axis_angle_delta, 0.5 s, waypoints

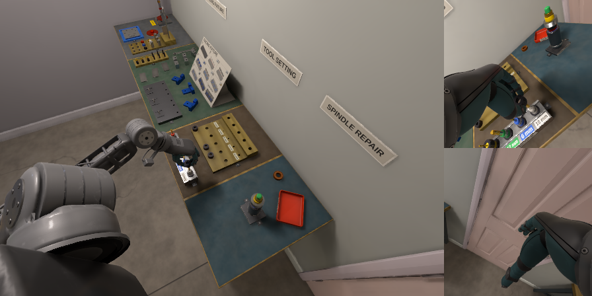R 344 -400 484, 0 0 -100, 100 0 0, 96, tips 15 -12 123, 21 106 124, 4 106 125, -13 107 122. L 246 460 123, -1 1 -100, -98 19 1, 19, tips 15 -30 124, 24 -64 125, 6 -63 125, -10 -43 56. Base. Head 63 56. Camera 192 64 782, 25 50 -83, 89 -45 0

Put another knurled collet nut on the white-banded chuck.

right position: 0.0 0.0 0.0
left position: 0.0 0.0 -1.4; gripper: 0.4; thumb: 0.0 -1.4 -0.4; index: -0.1 0.5 -0.2; middle: 0.0 0.7 -0.3; ring: 0.0 0.0 0.0
base: 0.0 0.0 0.0
